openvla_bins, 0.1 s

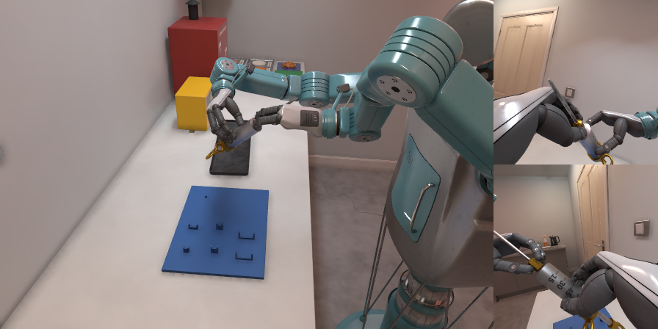R -25 -75 892, 50 85 -18, -64 23 -73, 29, tips 16 22 124, 21 66 126, 4 67 125. L 40 -103 831, -69 3 73, 73 6 68, 10, tips 15 -35 124, 21 -61 125, 4 -60 125. Base. Camera 728, 1 -84 -54

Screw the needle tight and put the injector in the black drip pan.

128 128 128 128 128 128 38 128 128 128 128 128 128 128 128 128 128 128 128 130 128 127 0 128 132 129 128 126 129 128 126 128 128 128 128
